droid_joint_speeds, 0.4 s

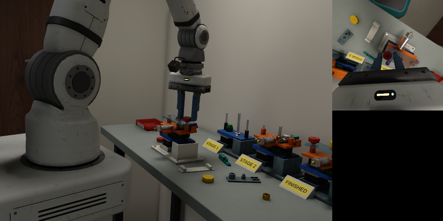R joints -9 18 126 0 37 168, 460 61 134, -1 0 -100, -35 94 1, 32. Torso joints 471. Base. Camera -233 -660 349, 63 75 -20, 77 -64 5

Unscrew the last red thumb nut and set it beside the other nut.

[0.00, 0.00, 0.00, 0.00, 0.00, -0.01, 1.00, 0.000, 0.000, 0.000, 0.000]
